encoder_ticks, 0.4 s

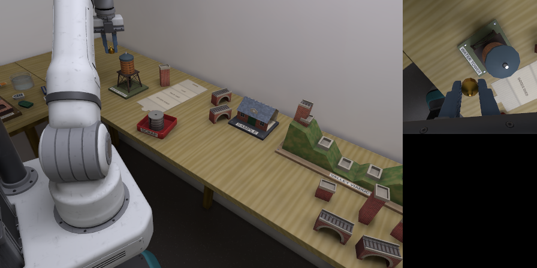R joints -66 41 72 0 67 -13, 321 590 994, 0 0 -100, 98 -19 0, 23. Torso joints 482. Base. Camera 24 -453 1430, 46 63 -63, 84 -55 6
1295,2515,2871,2045,2808,1903,23,482,0,0,2048

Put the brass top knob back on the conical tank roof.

1341,2568,2747,2046,2878,1650,0,482,0,0,2048
